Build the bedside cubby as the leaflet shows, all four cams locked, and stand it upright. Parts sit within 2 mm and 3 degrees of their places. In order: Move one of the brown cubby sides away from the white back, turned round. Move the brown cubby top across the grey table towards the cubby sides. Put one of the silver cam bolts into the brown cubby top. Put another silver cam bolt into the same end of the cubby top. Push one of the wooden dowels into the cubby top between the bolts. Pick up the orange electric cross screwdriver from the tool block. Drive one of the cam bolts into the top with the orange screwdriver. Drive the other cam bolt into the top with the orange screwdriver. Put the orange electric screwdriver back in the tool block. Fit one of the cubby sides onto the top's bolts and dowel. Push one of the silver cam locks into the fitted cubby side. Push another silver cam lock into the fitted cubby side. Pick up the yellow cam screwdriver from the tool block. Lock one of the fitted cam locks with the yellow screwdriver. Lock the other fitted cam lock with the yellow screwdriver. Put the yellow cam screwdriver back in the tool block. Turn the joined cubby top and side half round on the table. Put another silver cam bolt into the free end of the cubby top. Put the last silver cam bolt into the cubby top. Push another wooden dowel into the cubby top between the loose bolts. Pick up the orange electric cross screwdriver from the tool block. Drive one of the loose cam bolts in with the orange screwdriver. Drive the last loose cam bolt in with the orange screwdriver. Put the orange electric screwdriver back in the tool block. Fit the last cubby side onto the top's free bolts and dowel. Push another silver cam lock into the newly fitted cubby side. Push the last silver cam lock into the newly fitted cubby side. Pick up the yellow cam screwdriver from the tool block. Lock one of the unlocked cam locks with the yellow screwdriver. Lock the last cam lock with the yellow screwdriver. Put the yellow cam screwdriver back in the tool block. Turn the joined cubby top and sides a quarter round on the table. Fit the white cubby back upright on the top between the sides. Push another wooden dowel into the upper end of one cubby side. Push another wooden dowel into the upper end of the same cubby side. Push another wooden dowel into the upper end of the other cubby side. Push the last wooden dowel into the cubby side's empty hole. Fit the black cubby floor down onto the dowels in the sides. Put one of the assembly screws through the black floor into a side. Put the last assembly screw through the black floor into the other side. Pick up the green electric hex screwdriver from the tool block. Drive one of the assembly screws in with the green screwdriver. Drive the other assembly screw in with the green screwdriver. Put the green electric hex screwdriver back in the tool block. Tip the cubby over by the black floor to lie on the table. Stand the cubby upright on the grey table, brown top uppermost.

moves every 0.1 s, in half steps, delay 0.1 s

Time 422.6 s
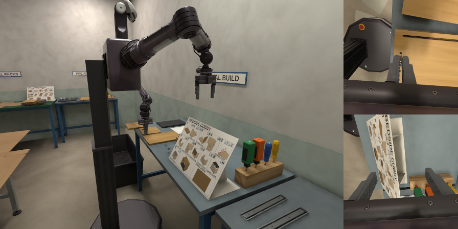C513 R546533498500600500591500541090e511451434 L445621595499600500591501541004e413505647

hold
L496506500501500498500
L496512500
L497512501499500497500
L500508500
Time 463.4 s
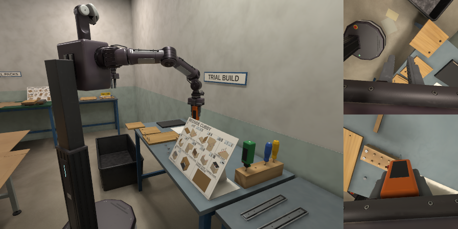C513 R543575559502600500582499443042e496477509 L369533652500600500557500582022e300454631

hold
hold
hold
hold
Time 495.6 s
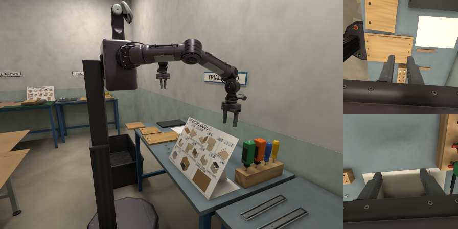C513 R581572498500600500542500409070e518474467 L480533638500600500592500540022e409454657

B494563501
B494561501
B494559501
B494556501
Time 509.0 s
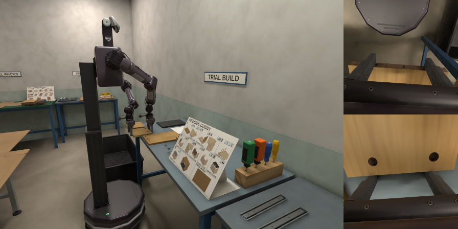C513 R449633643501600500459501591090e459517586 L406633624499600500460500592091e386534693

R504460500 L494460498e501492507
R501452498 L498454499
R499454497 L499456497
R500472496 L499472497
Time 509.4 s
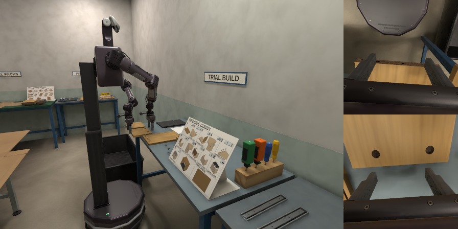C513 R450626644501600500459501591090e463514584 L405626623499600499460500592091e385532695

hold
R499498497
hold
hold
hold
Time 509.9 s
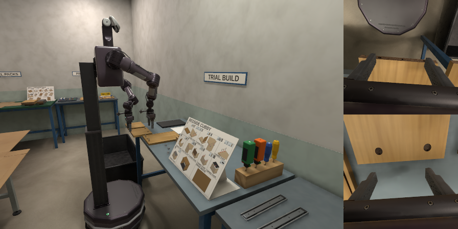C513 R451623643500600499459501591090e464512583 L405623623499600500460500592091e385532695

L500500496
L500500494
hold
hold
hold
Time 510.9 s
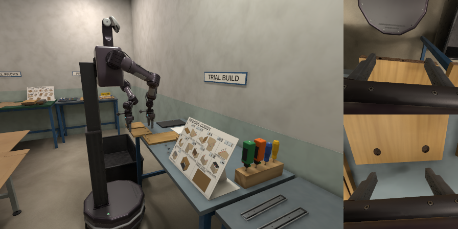C513 R449623645500600499456501590090e464512585 L404623623499600500458500591091e383532694

B495491544
B495490551
B494488558
B494487564
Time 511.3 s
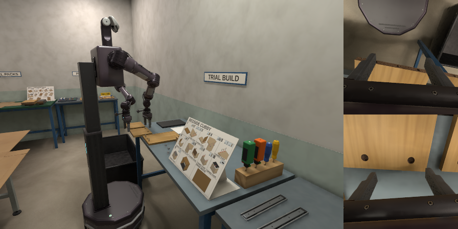C513 R441623650501600499445501583090e464512593 L399623623499600499446500584091e369533690

B493486569
B493485573
B492484576
B493484579
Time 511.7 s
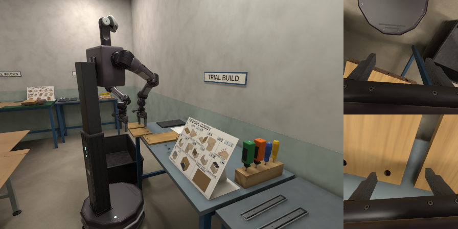C513 R427623657501600500429501570090e461512605 L392623621499600499430500571091e348533681

B493484580
B492484579
B492484578
B493485577
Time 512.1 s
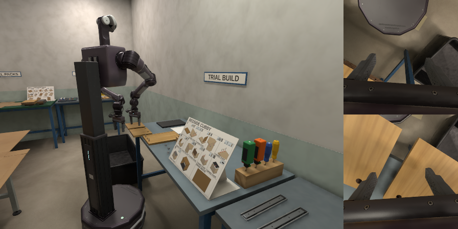C513 R409623660501600500414501551090e455512619 L383623617500600499415500552091e326532664

B493485573
B493486569
B493487564
B494489558
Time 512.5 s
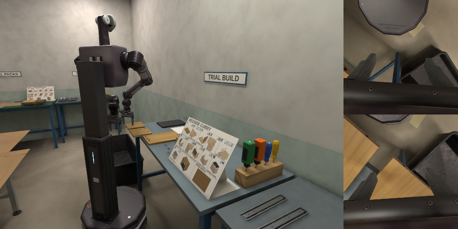C513 R392623660501600500405501530090e446512630 L377623612500600499405500531091e311532645

B495490550
B496491543
B496493535
B497495526
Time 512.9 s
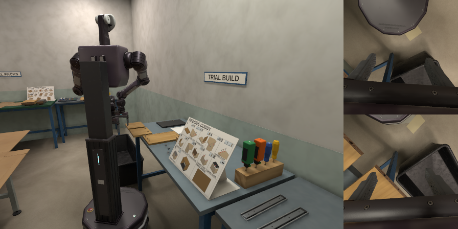C513 R380623657501600500401501514090e438512636 L373623607500600499401500516091e302532629

B498497517
B499498508
hold
hold
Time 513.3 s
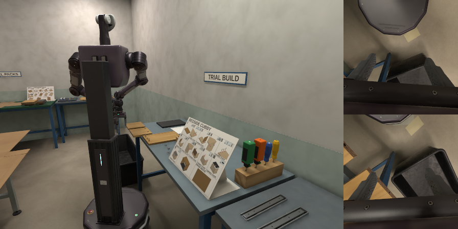C513 R376623655501600500400501508090e435512638 L372623605500600499400500510091e300532623

hold
hold
R518482498500508500500 L508500501501498494460
R536464501500518500500 L519500504502496486460
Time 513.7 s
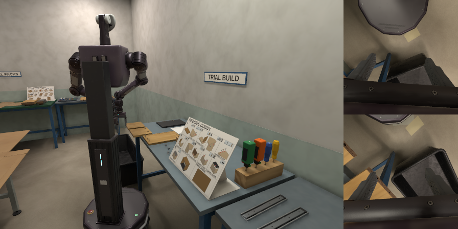C513 R377623655501600500400501508090e435512638 L372623605500600499400500510091e300532623

R555446505500526500500 L528498511505494475460
R569434503500534500500 L534498514506492469460
R575426504500536500500 L536498515506492465473
R577426504500536500500 L536496515506490465500
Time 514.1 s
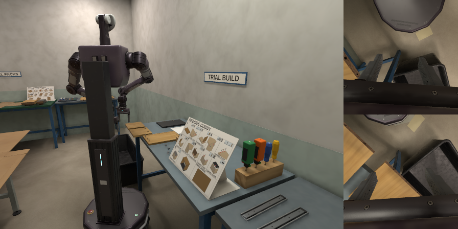C513 R388612656501600500404501528090e450507640 L377623608517599502402516506059e293528623

R575426504500538500500 L537494517506490465500
R575426504500538500500e577458488 L536496515506492465500e481490494
R575426504500538500500e571440491 L534496516508492465500e487494492
R575426504500538500500e565428488 L534496516508490465500e490502487
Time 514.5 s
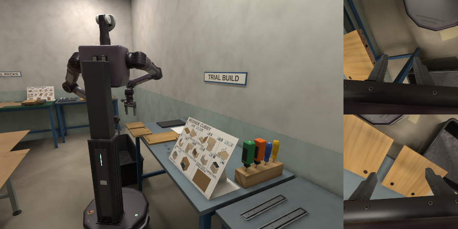C513 R404595658500600501416500554090e470499638 L385622612541591508409541500046e287525621

R575428504498536500500e560430482 L530498514506490465500
R575428502498536500500e559432474 L528498515506490465500
R575426502500536500500e554434469 L528500513506490467500
R575426504500538500500e548428464 L526502511508492467500
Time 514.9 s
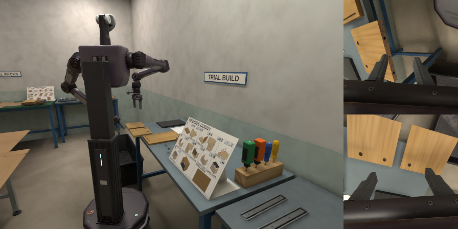C513 R421579659500600500434500575090e484483634 L392622616563576515423564496046e286526618

R575428504500538500500e547430458 L521504509508492465500
R573428505500536498500e539432457 L519506508506490465500
R573426505498536500500e534430451 L517506508506490465500
R573426505498536500500e531438448 L515510508506492467500
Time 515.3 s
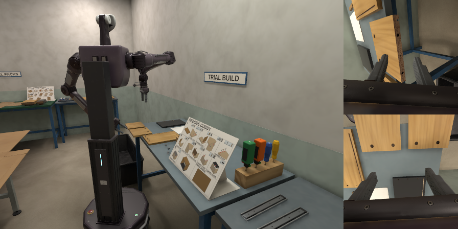C513 R437563661500600501458499591090e496468624 L397623618579557524442582495046e289532613

R573426505500538500500e529454446 L511512507506492467500
R573426505500538498500e527458446 L509514505506490465500
R573426503500536498500e520466451 L506516503506490465500
R571428503500534500500e514466454 L504518501506490467500
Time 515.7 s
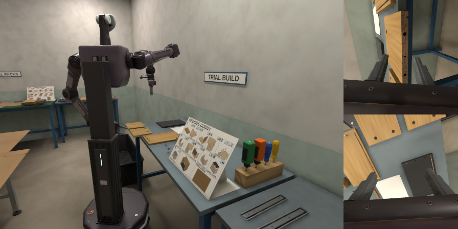C513 R454547662500600500486500599090e503456611 L400626620589534531466594496046e296540605

R557442503500530500500e508474467 L502520504508490467500
R541458503500522500500 L501520504508492467500
R520480501 L498516502505494473500e596532431
R504494499500502498500 L494514497502494484500e576516450
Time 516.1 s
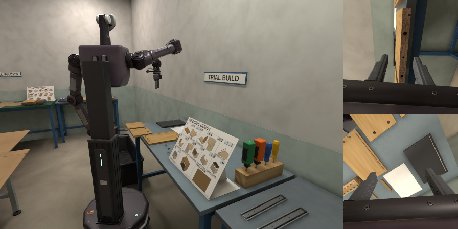C513 R467534663499600501509499600090e506451602 L401629621592508538492600499046e313550590

L493510495501496492500
hold
R496498499 L496500499
R498498498500500500500
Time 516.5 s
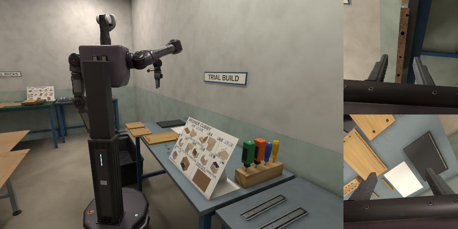C513 R468533663500600500510500600090e506451602 L401632621591500541500600500046e325552583

hold
hold
L498498500
R496498499 L494498503
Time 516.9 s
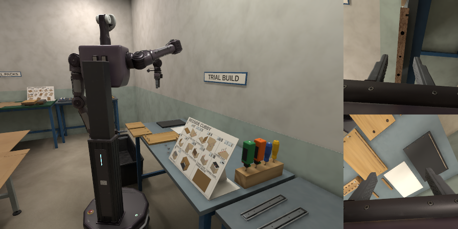C513 R468533663500600500510500600090e506451602 L401632621591500541500600500046e324552583

R494498499
hold
hold
hold
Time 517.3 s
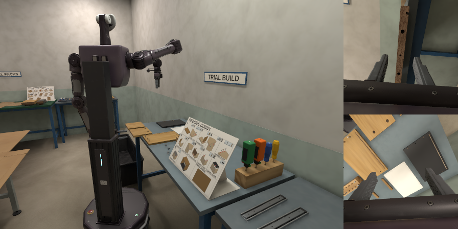C513 R467533663500600500510500600090e506451602 L400632621591500541500600500046e324552583

L510500503
L523500509
L536498513500502500500
L543500517
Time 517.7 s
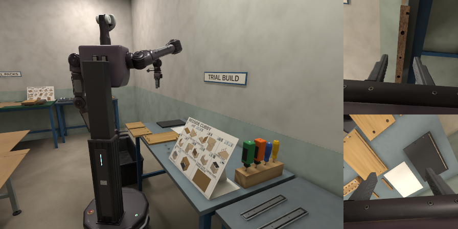C513 R467533663500600500510500600090e506451602 L404632623591500541500600500046e326552583

L545500518
L545498518
L545498518
L543500517
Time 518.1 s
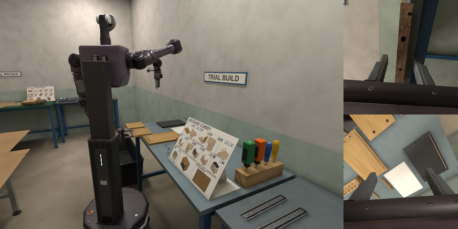C513 R468534663500600500510500600090e506451602 L414632627592500540500600500046e334552586

L526500511
hold
hold
L498498496500500500460
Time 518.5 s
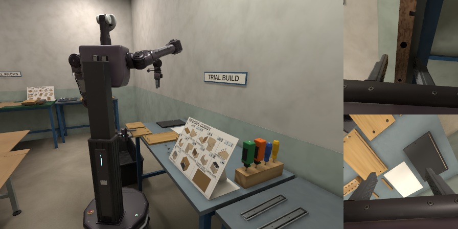C513 R468534663500600500510500600090e506451602 L419632629592500540500600500046e340552588

L498498496500500500460
L498498498500500500460
hold
L498498500500500500462
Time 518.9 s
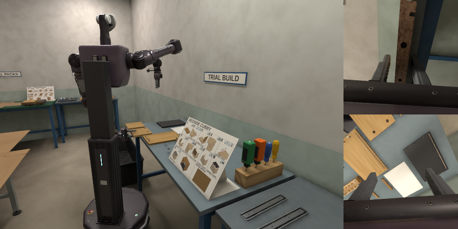C513 R467533663500600500510500600090e506451602 L419632629592500540500600500031e339552587

hold
L498500498
hold
hold
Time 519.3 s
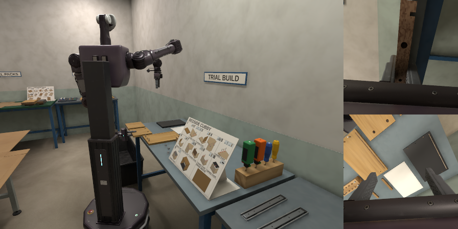C513 R467533663500600500510500600090e506451602 L419632629592500540500600500016e339552588

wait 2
L498490500e494502503
L498478500e474502505
L500470500502500498500e459502511
L498470498e461500513
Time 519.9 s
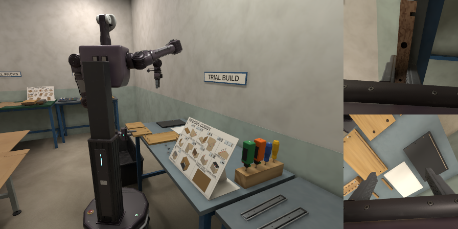C513 R468534663500600500510500600090e506451602 L419630629592502540498600499016e336552588

L498478496
hold
L500494498
hold
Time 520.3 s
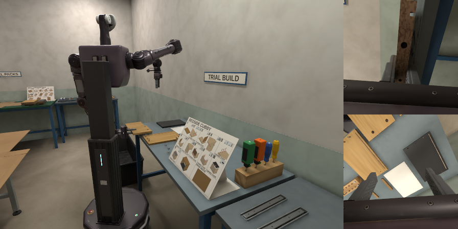C513 R467533663500600500510500600090e506451602 L419626629592501540499600500016e330552590

hold
hold
hold
L496494497
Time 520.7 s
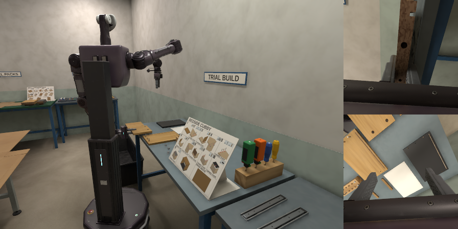C513 R468533663500600500510500600090e506451602 L419626629592501540499600500016e330552590

hold
L498496498
L500496498501500496500
hold
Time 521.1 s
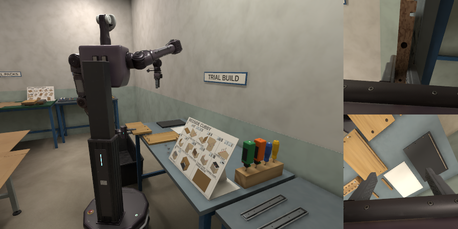C513 R467533663500600500510500600090e506451602 L419626629592500540500600500016e330552590

L498486498
L498468500
L498448500
L496426499
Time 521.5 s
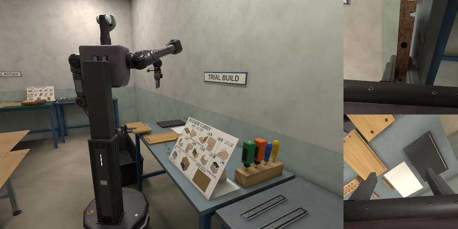C513 R468533663500600500510500600090e506451602 L419620629591500540500600500016e322551594

L496424497e430476553
L499436496e455478540
L501458496
hold
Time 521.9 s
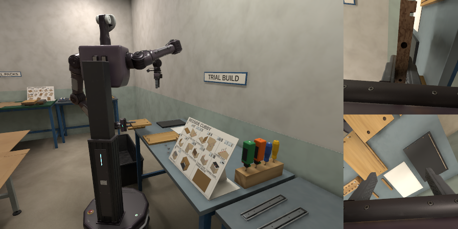C513 R467533664500600500510500600090e506451602 L419608629592500540500600500016e310547603

L500494498
hold
hold
B500500498
B500501492
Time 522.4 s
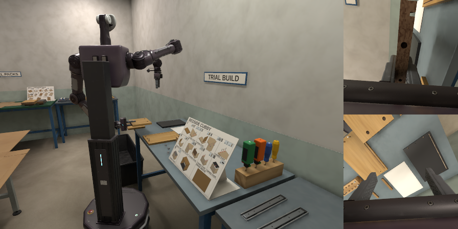C513 R468533663500600500510500600090e506451602 L419607629592500540500600500016e310547603

B499502482
B499503473
B499504464
B499505457
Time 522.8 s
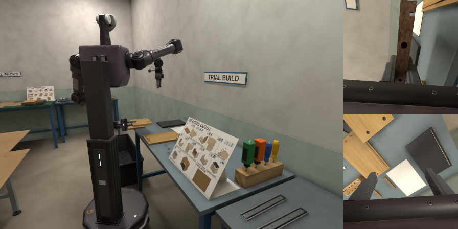C513 R472534659500600500515500599090e507451596 L421607627593500536500600500016e311547606

B498505449
B498506442
R497498497 B498507436
B499507431
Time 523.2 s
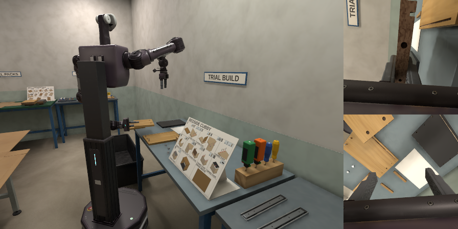C513 R484533644500600500530500596090e509451576 L429607620598500521500600500016e317547616

B498508427
B498508424
B498508422
B498508421
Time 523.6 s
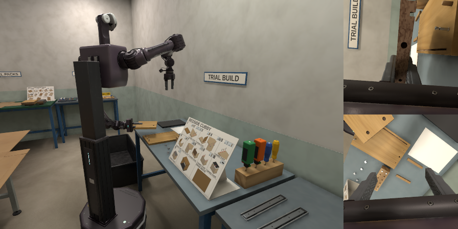C513 R497534620500600500550500587090e506451547 L438607608600500499500600500016e328547630

B498509421
B498509421
B498508423
B498508427
